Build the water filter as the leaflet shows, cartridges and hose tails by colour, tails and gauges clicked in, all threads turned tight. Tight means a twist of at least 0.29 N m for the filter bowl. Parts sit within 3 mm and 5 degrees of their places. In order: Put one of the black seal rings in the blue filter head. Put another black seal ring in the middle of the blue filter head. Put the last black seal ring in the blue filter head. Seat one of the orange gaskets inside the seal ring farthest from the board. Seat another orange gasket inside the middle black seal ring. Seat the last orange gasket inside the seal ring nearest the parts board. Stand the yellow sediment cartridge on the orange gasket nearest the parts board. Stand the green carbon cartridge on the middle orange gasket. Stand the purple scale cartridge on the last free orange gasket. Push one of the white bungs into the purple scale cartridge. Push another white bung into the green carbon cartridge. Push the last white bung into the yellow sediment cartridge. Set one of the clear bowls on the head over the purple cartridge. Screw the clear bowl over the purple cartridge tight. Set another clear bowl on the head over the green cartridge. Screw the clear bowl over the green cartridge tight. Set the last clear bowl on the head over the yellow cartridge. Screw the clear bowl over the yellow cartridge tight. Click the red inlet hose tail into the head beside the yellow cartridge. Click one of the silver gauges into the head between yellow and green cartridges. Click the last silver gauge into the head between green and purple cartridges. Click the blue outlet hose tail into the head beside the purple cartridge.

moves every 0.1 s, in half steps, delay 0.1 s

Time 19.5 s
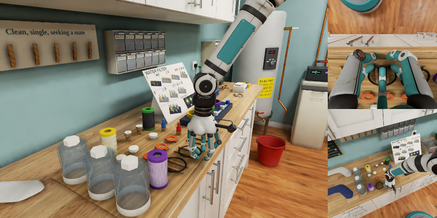C520 R529597404500600500400500494032t500471647i528491647m520522647r492511646l473488647e594454399

R507428512
R512426533
R519436555
R526452576498502496500
R531462590
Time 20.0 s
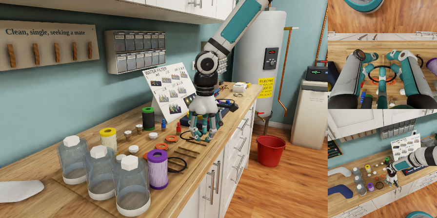C520 R532580411500600500400500494032t500471647i528491647m520522647r492511646l473488647e601443402

R533470596498500494500
R535476598496498494500
R533480600496500494500
R533484600496500494500
R535488600496500492500
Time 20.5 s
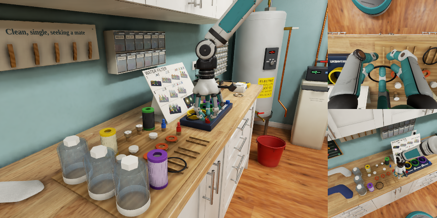C520 R540573437505600497400504495032t500471647i528491647m520522647r492511646l473488647e607439416

R535490600496500492500
R535492600496500494500
R535494600498500496500
R535498600500500496500
R537502600500500496500
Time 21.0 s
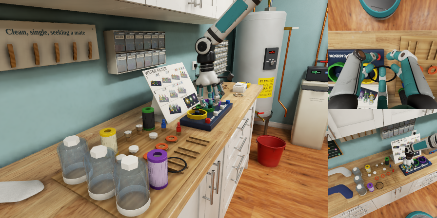C520 R549571465511599493401510494032t500471647i528491647m520522647r492511646l473488647e610443430

R537506598
R537510598500500500500
R535514596
R535518592
R530516578
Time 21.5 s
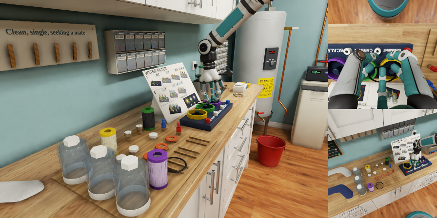C520 R558573492512599492401512494032t500471647i528491647m520522647r492511646l473488647e614451444

R525514561
R518508541
R513504523
R508502508
hold
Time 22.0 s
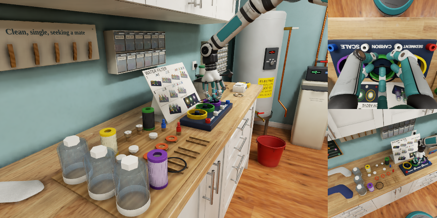C520 R564577507512599492401512494032t500471647i528491647m520522647r492511646l473488647e616459451

hold
R502496500
hold
hold
hold
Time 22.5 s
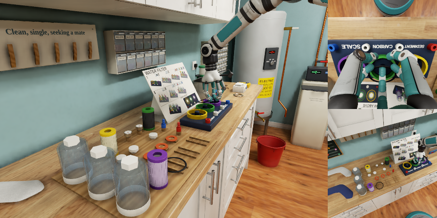C520 R564577507512599492401512494032t500471647i528491647m520522647r492511646l473488647e616459451

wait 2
R502508500498500498500
R500520500496500496500
R500530500496500498500
R500532500
R500526502
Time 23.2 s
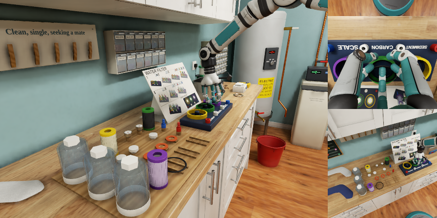C520 R563582508514598490401514494032t500471647i528491647m520522647r492511646l473488647e615464453

R498516502500500500500
hold
R502500500
hold
hold
Rm507509500r495507500l489497500
